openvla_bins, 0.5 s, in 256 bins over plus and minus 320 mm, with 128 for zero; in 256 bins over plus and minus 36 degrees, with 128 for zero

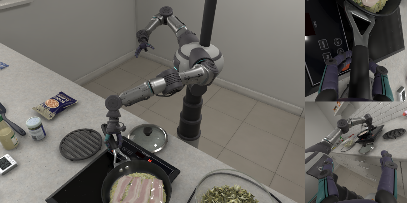R -43 -263 1284, 10 66 -74, -91 36 20, 83, tips 0 -50 96, 8 49 97, -8 49 97. L -148 176 913, -3 100 5, -78 1 -63, 13, tips 0 13 96, 8 -12 97, -8 -12 97. Camera 797, 1 -79 -61

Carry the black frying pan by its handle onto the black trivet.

128 128 128 128 128 128 255 128 128 128 128 128 128 128 128 128 141 125 131 121 192 104 41 128 128 128 128 128 128 128 128 128
